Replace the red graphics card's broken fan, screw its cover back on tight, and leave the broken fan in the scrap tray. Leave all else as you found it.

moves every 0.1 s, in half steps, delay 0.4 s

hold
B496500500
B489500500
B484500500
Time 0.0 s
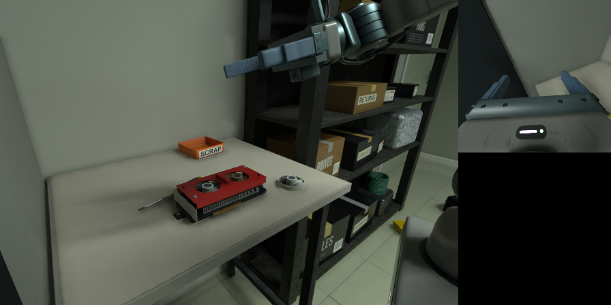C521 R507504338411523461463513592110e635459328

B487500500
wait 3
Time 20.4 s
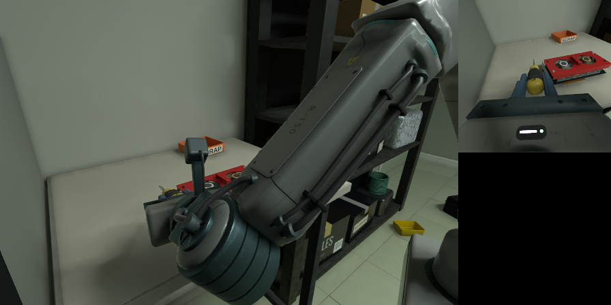C521 R479557339460532586591500542031e567487319

R510452519471524496500
R510456519471524496500
R510458519471526498500
R510462519471526498500
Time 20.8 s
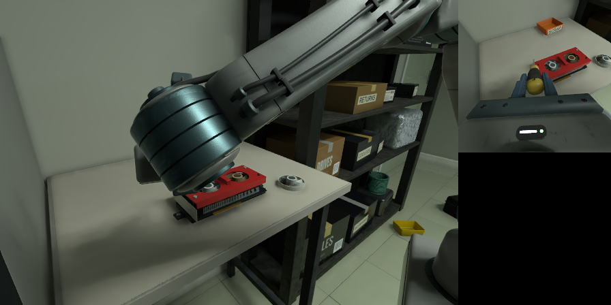C521 R481547342476550583596500528031e571484324

R508464517472524500500
R508468515470524502500
R508472515470524504500
R508476517470524504500
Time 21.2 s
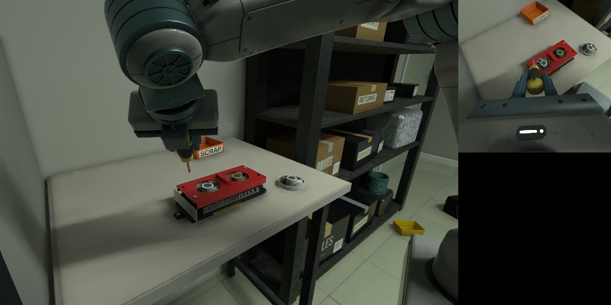C521 R484536347494570571600500508031e571484328

R506478515470524504500
R506482515472524506500
R506486513473524508500
R506488515471524510500
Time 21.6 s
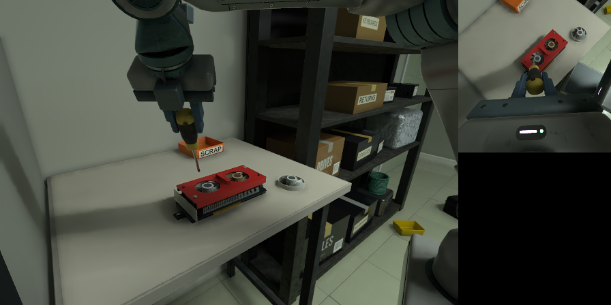C521 R486529350505584554600501490031e569485333

R506490515471524510500
R504494516473526511500
R504496514475524511500
R504500512477520511500
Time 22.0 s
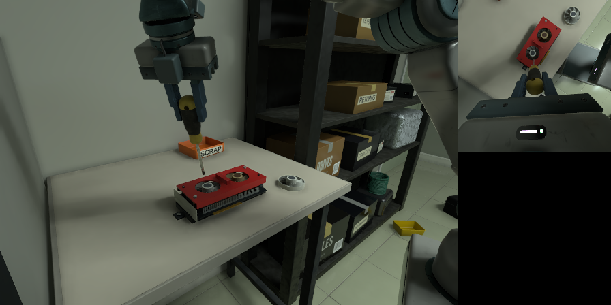C521 R487526353509594534596501473031e568486338

R501502510481518510500
R501500508485514508500
R501498506491508505500
R500500502496504502500
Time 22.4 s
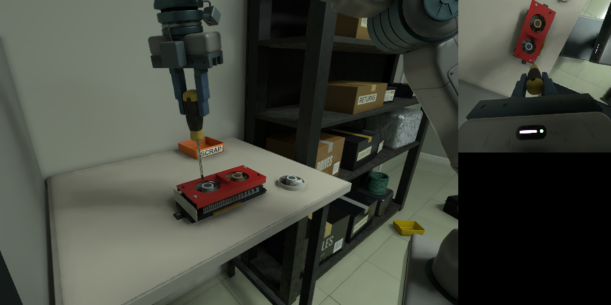C521 R488524356505599512590501456031e570486344

R500500500
hold
hold
hold
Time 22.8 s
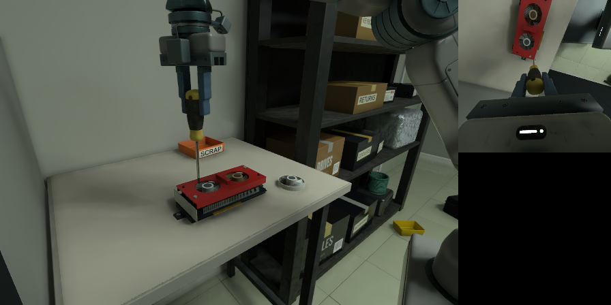C521 R488525358500600501585500448031e573485348

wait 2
R502498500500530500500
R502498500500560500500
R500498500500584500500
R500500500500598500500
R500500500502604500500
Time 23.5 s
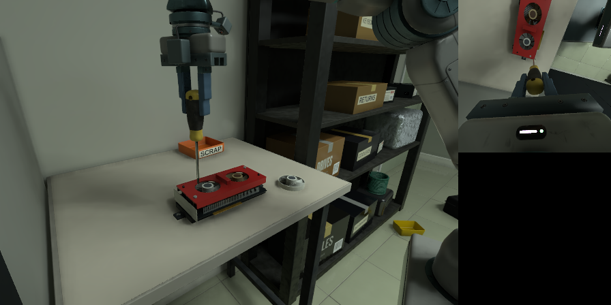C521 R488525358500600500585500447031e573484348

R502498500502604500500
R500498500500604500500
R500498500500606500500
R500500500502606498500
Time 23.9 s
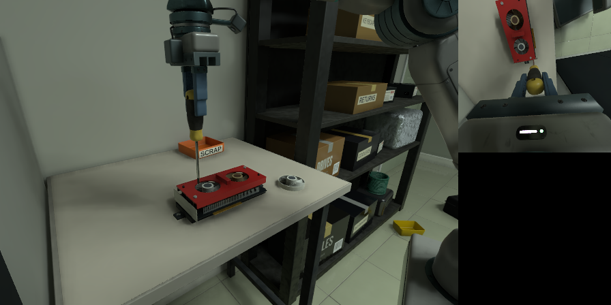C521 R488525358500600500544500410031e573484346

R502500500502606498500
R500500500502606500500
R500498500502604502500
R500498500502604500500
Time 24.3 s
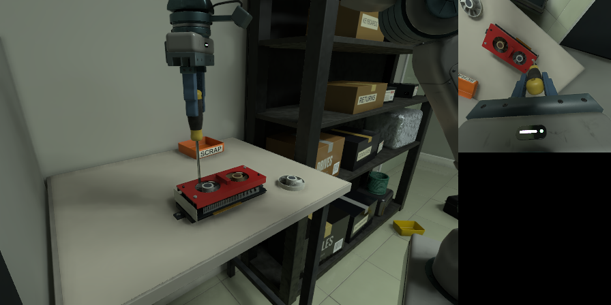C521 R488525358500600500470500404031e573484343

R502498502500606500500
R500498500500606500500
R500498500502606500500
R500500500502604500500
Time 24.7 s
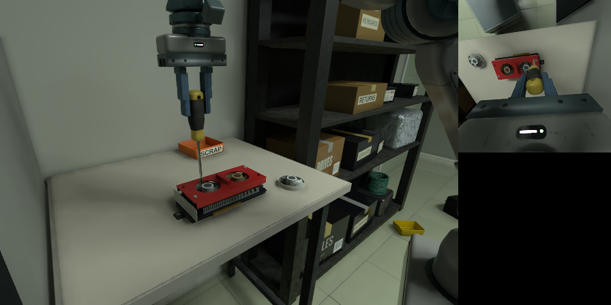C521 R488525358500600500413500451031e572484340

R500500502502604500500
R502498500502606500500
R500498500502606500500
R500498500502606500500
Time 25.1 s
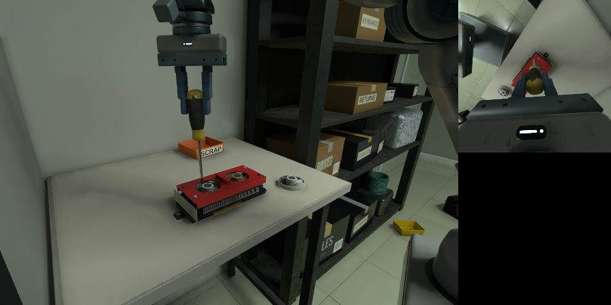C521 R488525358500600500403500525031e571484338

R500498500502604500500
R500498500500592500500
R502498500500576500500
R502498500500546500500
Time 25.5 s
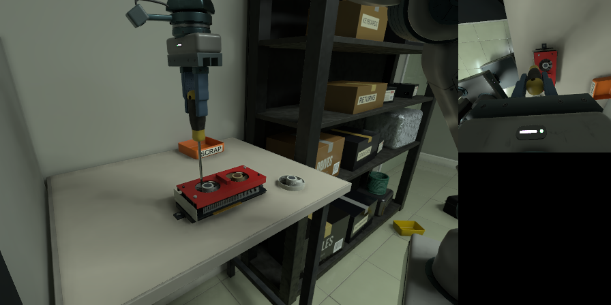C521 R488525358500600500447500585031e571484335

hold
hold
R500500502
hold
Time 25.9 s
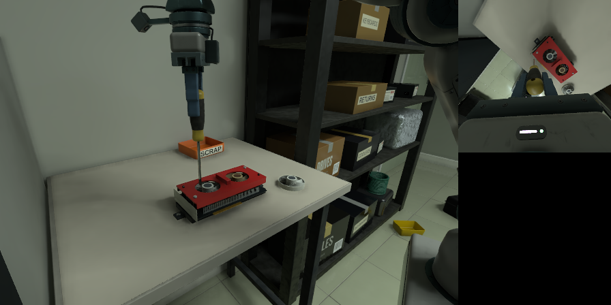C521 R488525358500600500510500599031e570485333

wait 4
R495506507
R489514511
R486522516
R486522516
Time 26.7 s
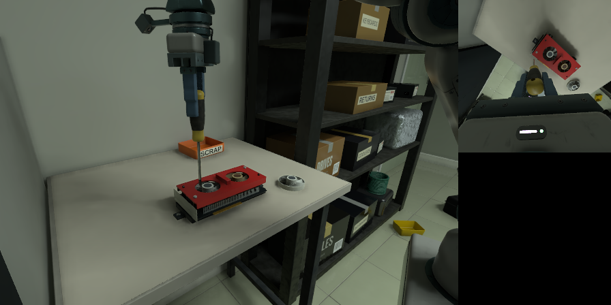C521 R488525358500600500518500598031e570485333

R488518514
R489514511
R495508507
R498502502
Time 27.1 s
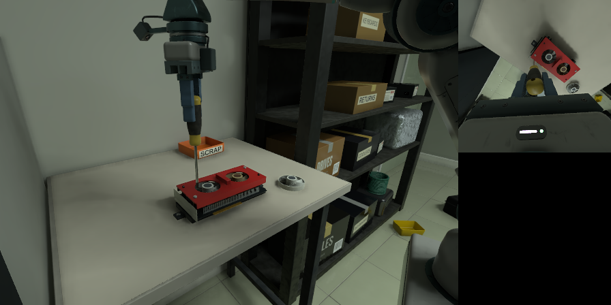C521 R486528360500600500518500598031e568486334

hold
hold
hold
R502502500
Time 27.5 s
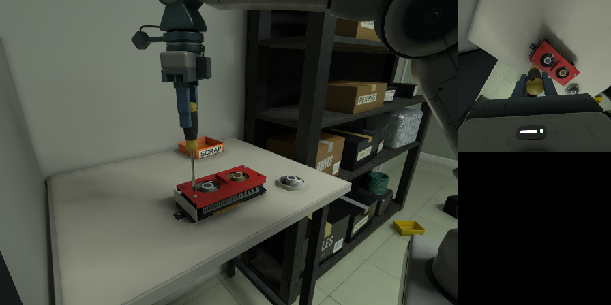C521 R484531362500600500518500598031e565488335

R502506500
R504508499
R504508499
R504508499
R502510500
R504510498
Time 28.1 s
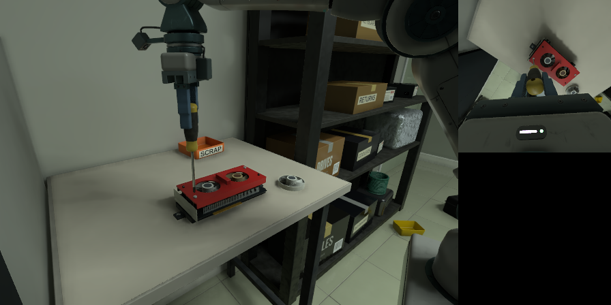C521 R484532362500600500518500598031e566488334

R504508498
R500498500
hold
hold
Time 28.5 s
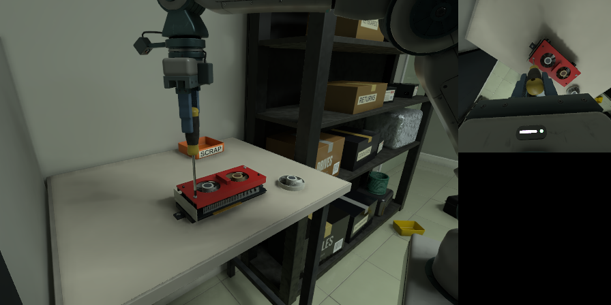C521 R484534362500600500518500598031e567487334

hold
hold
hold
R502502500
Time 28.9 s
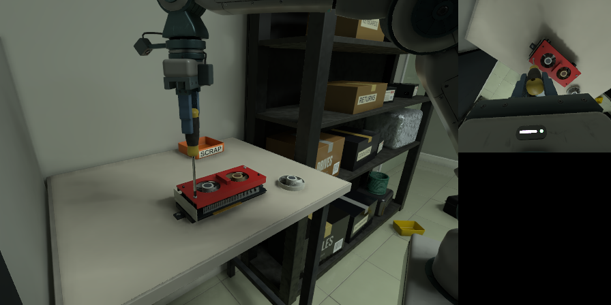C521 R484534362500600500518500598031e567487334

R500506500500498498500
R500506498500484498500
R499506496500468498500
R499506496500446498500
R500506498498428498500
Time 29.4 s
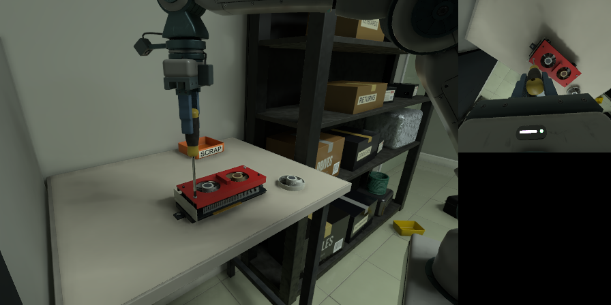C521 R484534362499600500518500598031e567487334

R502506500496408499500
R502506500496394499500
R502506498498386498500
R502504500498388498500
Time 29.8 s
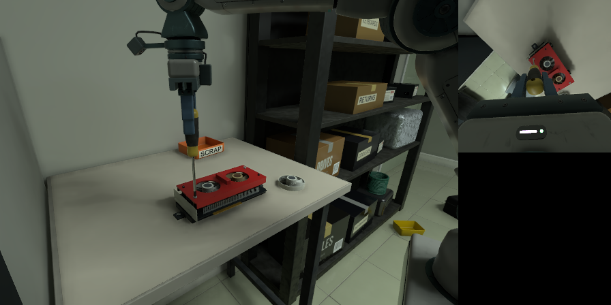C521 R484534361500600501489499599031e567487334

R502504500498400498500
R502504502498414496500
R500504502499434496500
R498504502500454498500
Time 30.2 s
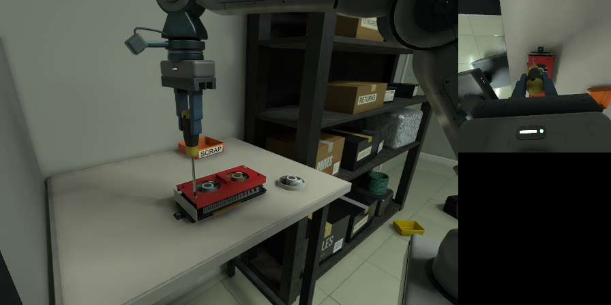C521 R484534361499600501424499565031e568486337

R498504502500474498500
hold
hold
hold
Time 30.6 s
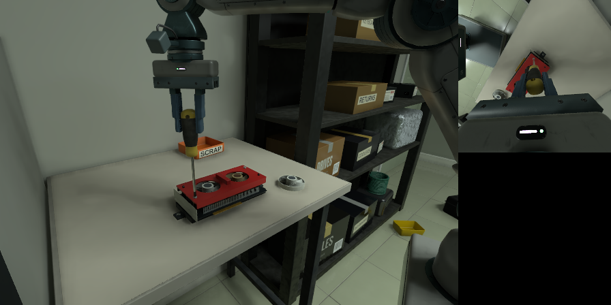C521 R484534361499600500401499515031e569486340

R502496502502502500500
R504490501502506500500
R506486503502518500500
R505488505502532500500
R501496504500548500500
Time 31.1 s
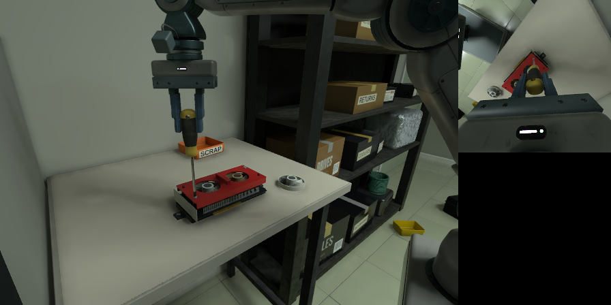C521 R484534361500600499400500508031e568487341

R500498502500562500500
R500498500502576500500
R500498498502588500500
R500500500502594500500
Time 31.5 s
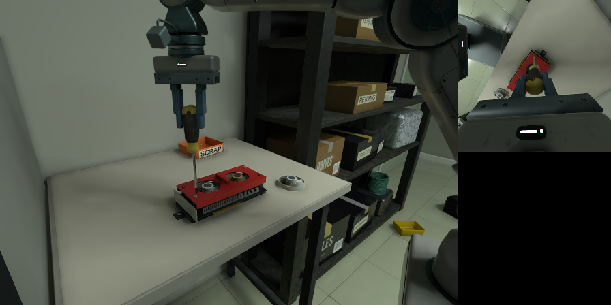C521 R484533362500600500402500520031e569486340

R500498502502596500500
R502498500500596500500
R500498500500594500500
R500498500502584500500
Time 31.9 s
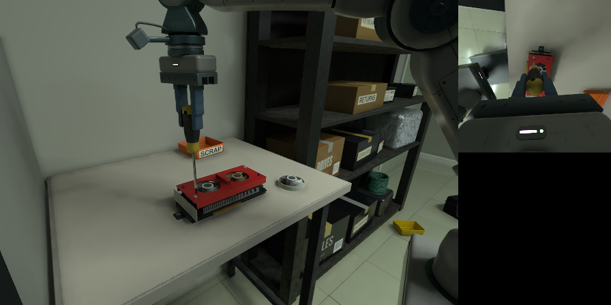C521 R484533362500600500432500573031e568487338

R500500500502570500500
R502500500500542500500
hold
hold
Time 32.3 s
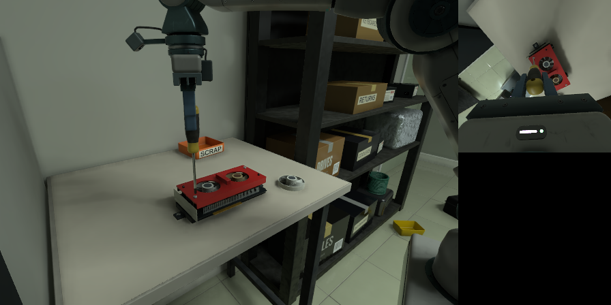C521 R484532362500600500493500600031e567487336

hold
R500502500
R500506500
R500510500
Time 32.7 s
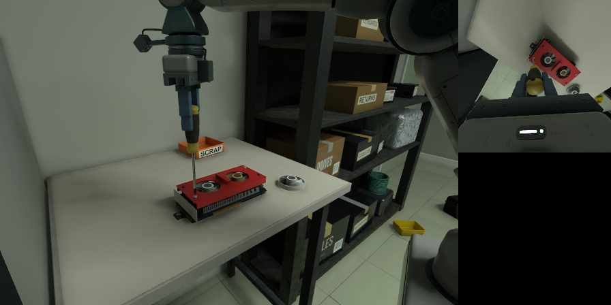C521 R484533362500600500518500598031e567487334

R502512500500498500500
R502508498500484500500
R499504496500468500500
R498504496500448498500
R500504498498430498500
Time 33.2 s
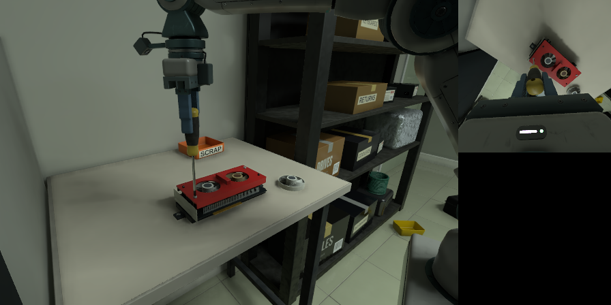C521 R484534362500600500518500598031e567487334

R500504500498410500500
R502504500498396500500
R502504500498390498500
R500504500498390498500
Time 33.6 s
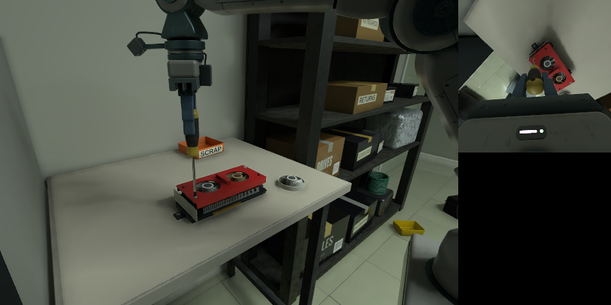C521 R484534361500600501490499600031e567487334

R502504500498390498500
R502504500498388498500
R502504502500388498500
R502506502500388498500
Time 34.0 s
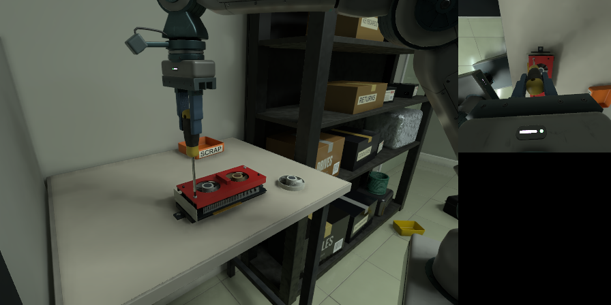C521 R484534361499600500426499568031e568486337

R502506502500390498500
R502506502500390498500
R501506504500388498500
R501506504500388498500
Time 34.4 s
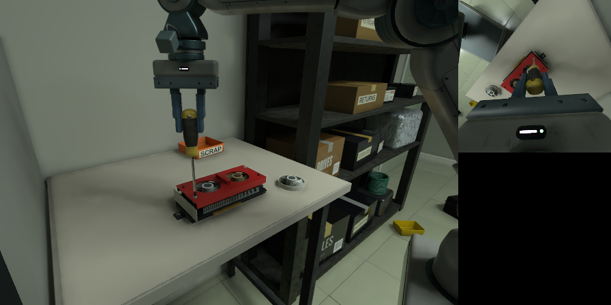C521 R484534361499600500400499495031e569486340

R501506504502388500500
R500506502502388500500
R501506504502390500500
R501506504500390500500
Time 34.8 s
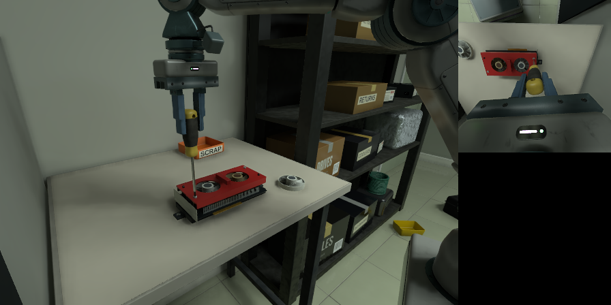C521 R484534361499600499434499425031e570486344

R501506504500388500500
R499506504500388502500
R499506504500390502500
R499506504500390502500
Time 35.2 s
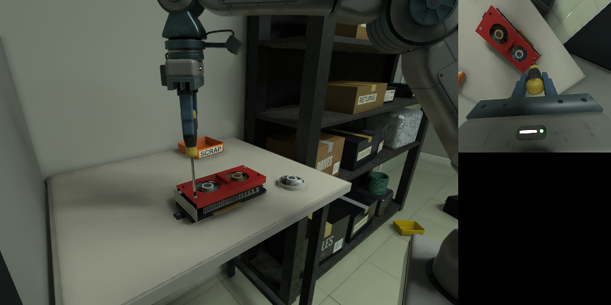C521 R484534361500600499506499400031e570486347

R498506502500388502500
R498504502500388502500
R498504502500388502500
R498504502498388502500
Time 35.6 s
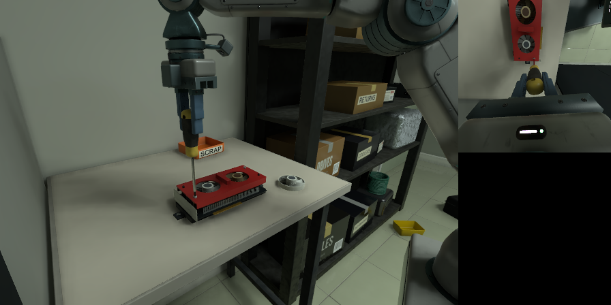C521 R485534361500600499575499434031e571487350

R498504500498388502500
R498504500498390502500
R498504500498390502500
R498504500496390501500
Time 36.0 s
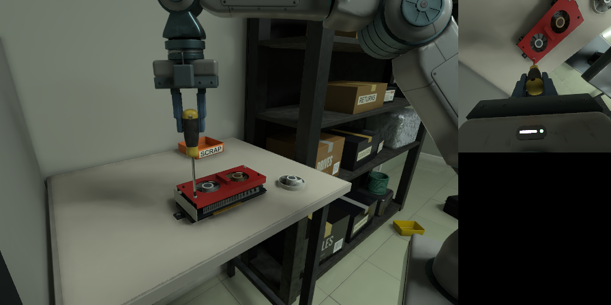C521 R485534361501600500600499508031e571488353

R498504500496402501500
R500504500498416500500
R500504502498436500500
R501504504498454500500e501510526
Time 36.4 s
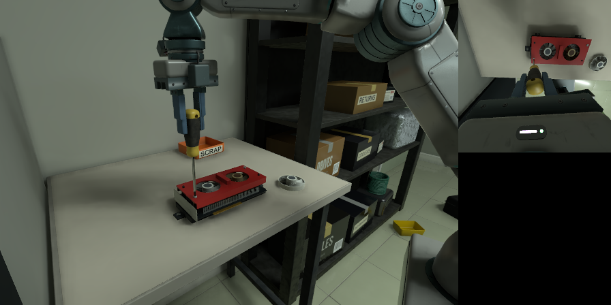C521 R484534361500600501564499576031e571488357

R501504504498474500500
hold
hold
hold
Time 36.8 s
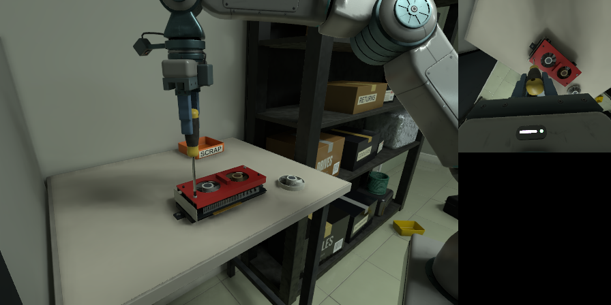C521 R484534362500600501516499599031e571489360

R500496502500502500500
R500488502500506500500
R500486500500518500500
R502490500502532500500
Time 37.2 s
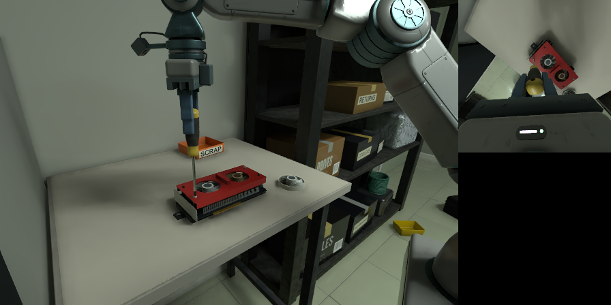C521 R484534362500600500508500600031e571490363

R502496500502552498500
R500498500500570500500
R500498500500588500500
R502498500502604500500
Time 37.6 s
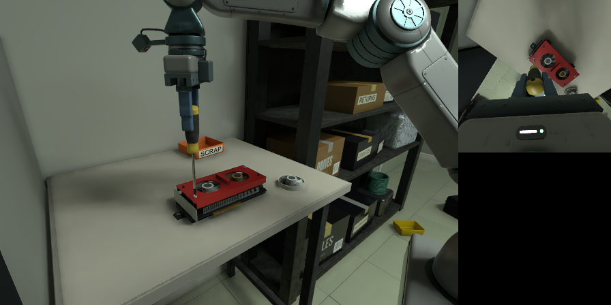C521 R484533362500600500517500599031e571490362

R500498500502610500500
R500500500502612500500
R500500500502612500500
R500498500502612500500
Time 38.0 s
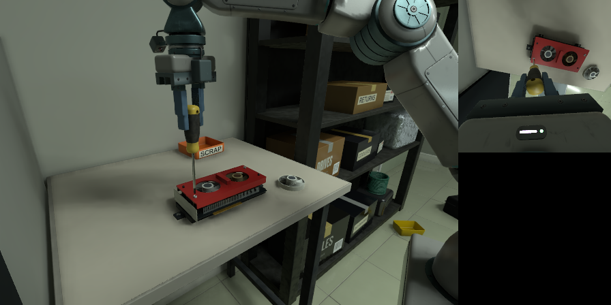C521 R485532362500600500566500575031e571489360

R500498500502612500500
R500498500500612500500
R500500500500612500500
R500500500502612500500
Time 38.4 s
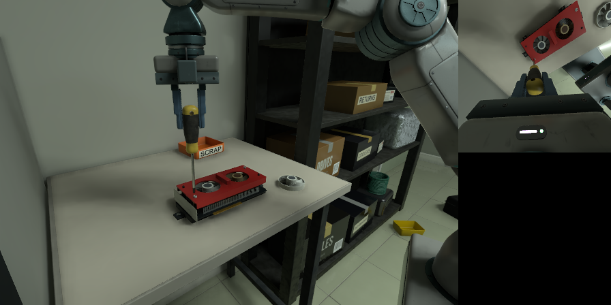C521 R484533362500600500600500504031e571488356

R502498500502612498500
R502498500500612500500
R500498502502612500500
R500498502502612500500
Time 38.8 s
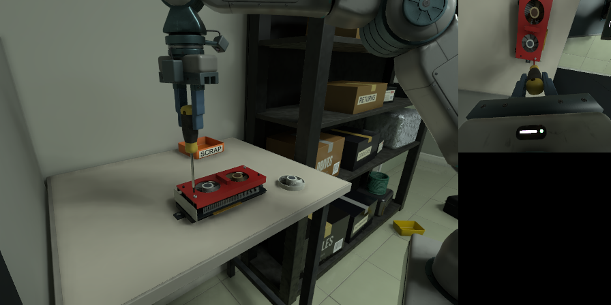C521 R484533362500600500572500431031e571487352

R500500500502612500500
R502500500500612500500
R502498500500612500500
R500498500502612500500
